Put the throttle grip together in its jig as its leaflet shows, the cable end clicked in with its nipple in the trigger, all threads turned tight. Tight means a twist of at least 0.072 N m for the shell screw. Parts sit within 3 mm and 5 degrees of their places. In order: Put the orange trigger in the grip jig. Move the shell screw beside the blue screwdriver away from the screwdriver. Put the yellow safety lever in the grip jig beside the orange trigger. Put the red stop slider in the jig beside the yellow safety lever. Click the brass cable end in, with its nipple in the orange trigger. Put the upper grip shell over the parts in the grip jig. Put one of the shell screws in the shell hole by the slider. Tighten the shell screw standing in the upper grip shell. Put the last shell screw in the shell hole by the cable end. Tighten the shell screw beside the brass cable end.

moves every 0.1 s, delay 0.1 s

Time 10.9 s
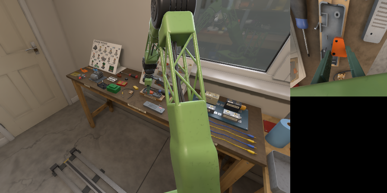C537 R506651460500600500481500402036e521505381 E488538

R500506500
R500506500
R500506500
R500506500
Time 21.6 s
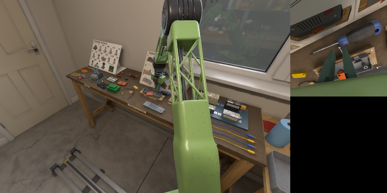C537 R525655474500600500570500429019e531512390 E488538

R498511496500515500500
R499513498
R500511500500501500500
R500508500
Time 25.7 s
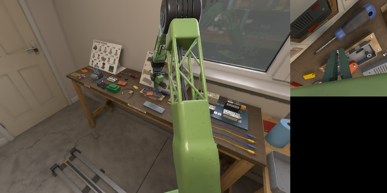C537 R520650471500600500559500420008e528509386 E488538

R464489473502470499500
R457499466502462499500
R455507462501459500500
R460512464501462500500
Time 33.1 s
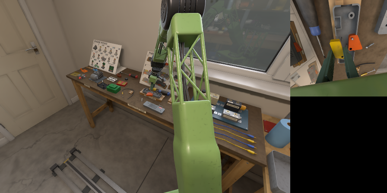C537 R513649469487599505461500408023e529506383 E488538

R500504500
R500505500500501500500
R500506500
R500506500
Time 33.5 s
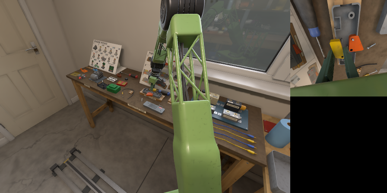C537 R513651469488599506459500409023e529507384 E488538

R500506500
R500505500
R500505500
R500506500
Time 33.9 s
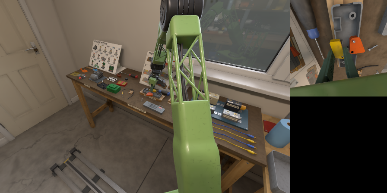C537 R513654469488599506459500409023e529508385 E488538

R500505500
hold
hold
R500500500500500500510
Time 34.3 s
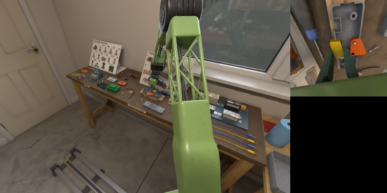C537 R513655469488599506459500409023e529509386 E488538

R500500500500500500506
hold
hold
hold
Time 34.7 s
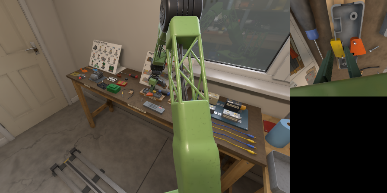C537 R513655469488599505459500409029e529509386 E488538

R500498501
R500494501501500500500
R501488499502501500500
R503483496502503500500
R510485487501508501500
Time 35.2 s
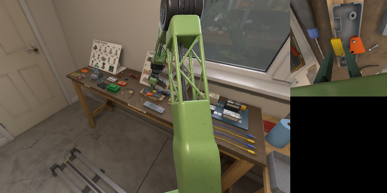C537 R514651469488599507458502409029e529506383 E488538

R519490476499515501500
R528496465497522501500
R533501458495527501500
R536505454494530501500
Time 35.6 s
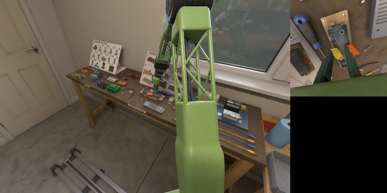C537 R523648457489599508436499423029e536498374 E488538

R536507454494530501500
R535510454494530500500
R535514454494530500500
R533516456494529500500
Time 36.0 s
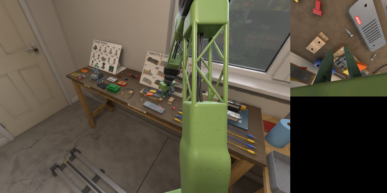C537 R536651440490599505412494454029e542494369 E488538

R531514459494527500500
R524511469495521499500
R516507479496514499500
R508504489498507500500
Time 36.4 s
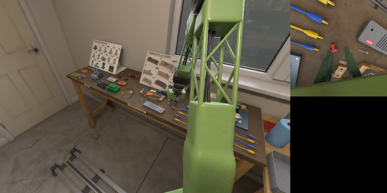C537 R550657422491600501401491494029e550493366 E488538

hold
hold
hold
R500503500
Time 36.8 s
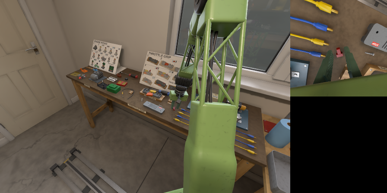C537 R551658420491600500400491498029e551493366 E488538

R500506500
R499509501
R499511501500501500500
R500510500
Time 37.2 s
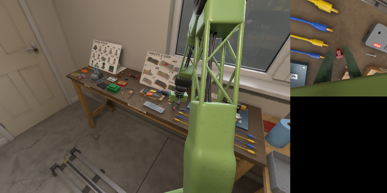C537 R551661420491600500400491498029e551495369 E488538

R500508500500500500477
hold
hold
hold
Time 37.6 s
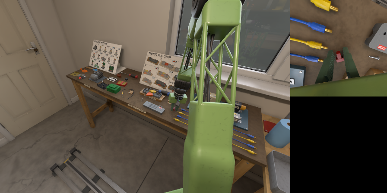C537 R551664420491600500400491499012e551496370 E488538

hold
hold
R500499500500500500497
R500496501500498500497
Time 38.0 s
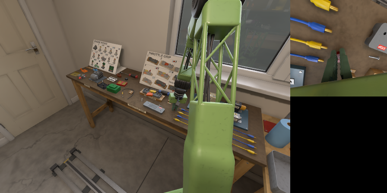C537 R551663420491600500400491499008e551496370 E488538

R498492504501494500497
R495487510503483499497
R491484517505472499497
R489483523505463499497
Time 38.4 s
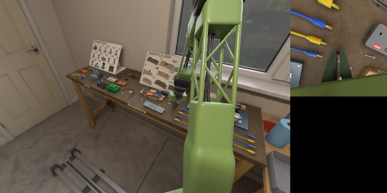C537 R550659423492600502402492481008e549494367 E488538

R487484526505458498497
R486484527505456497497
R486484526505456497497
R487485527504456497497
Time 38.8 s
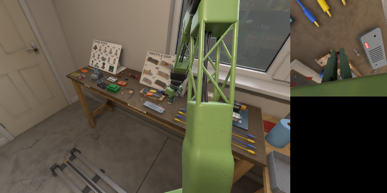C537 R544652434493600504432499426008e545493367 E488538

R486488527503455497497
R486493527503455497497
R487498526502455497497
R486501526501455497497
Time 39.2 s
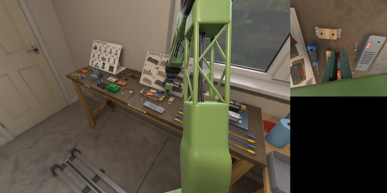C537 R538647446495600505493504400008e540495370 E488538

R486503527501455497497
R487503527500455496497
R487504526500457496497
R489506523500463497497
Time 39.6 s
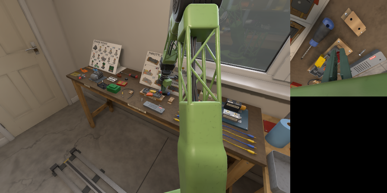C537 R532649457498600502557503418008e536501378 E488538

R491507517499470498497
R494508511499481499497
R497507505499491500497
R500504501
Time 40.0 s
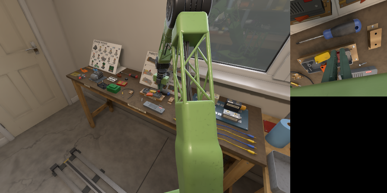C537 R529652464500600500584500445008e534506383 E488538

R500502500500500500497
R500500500500500500497
R500500500500500500497
R500499500500500500497
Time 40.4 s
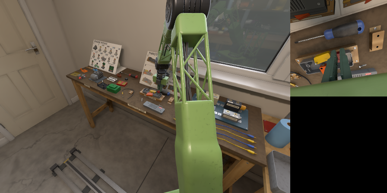C537 R529652464500600500584500446008e534506384 E488538

R498495497501500500497
R494490493502500500497
R486486483504500500497
R477487473504500500497
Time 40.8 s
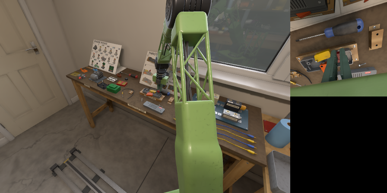C537 R527650462500600502584501446008e532502379 E488538

R472497465503500500497
R472511465502500500497
R479522474499500500497
R488526484497500500497
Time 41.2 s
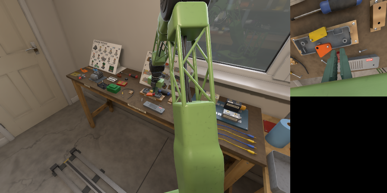C537 R516650448500600507584503446008e525498373 E488538

R495527493496500500497
R499523496496500500497
R501517499497500500497
R501512500498500500497
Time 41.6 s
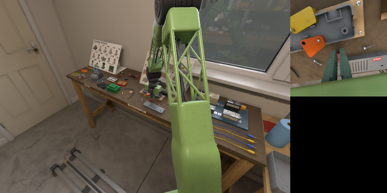C537 R514661445500600501584500446008e523503379 E488538

R500505499499500500497
R500502500500500500497
R500500500500500500497
R500500500500500500497
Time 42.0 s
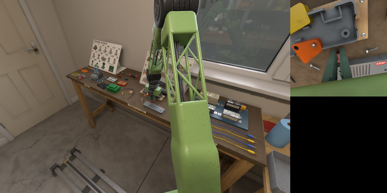C537 R514663445500600500584500446008e523504380 E488538

R500500500500500500510
hold
hold
hold
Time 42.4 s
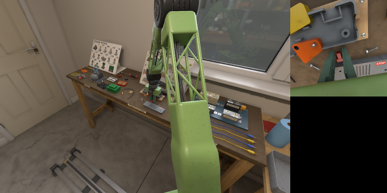C537 R514663445500600500584500446018e523504380 E488538

R500499500
R500495500
R501491501500500500510
R501489501
R501489502
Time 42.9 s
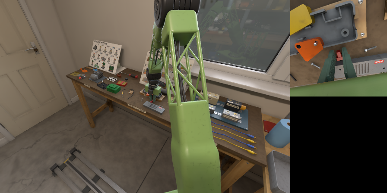C537 R514661445500600500584500446022e524503378 E488538

R500493501
hold
hold
hold
